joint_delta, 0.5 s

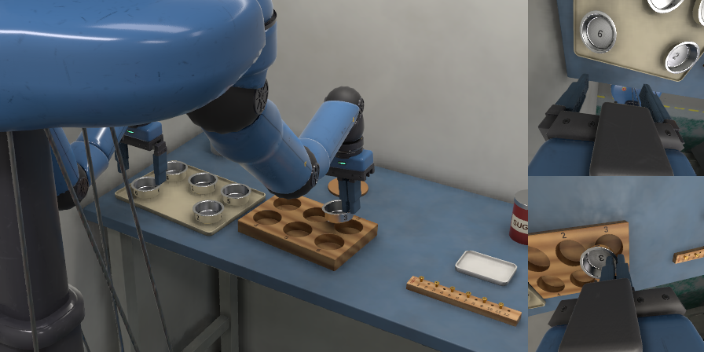R joints -11 41 54 -7 -96 10, 651 -135 88, -1 -13 -99, 0 -99 13, 8. L joints 12 16 98 0 -113 -12, 509 307 105, 0 0 -100, 0 -100 0, 94. Torso joints 712. Camera -783 -821 1027, 74 47 -48, 53 -85 0

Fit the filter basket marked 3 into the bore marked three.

R510511463471526493492
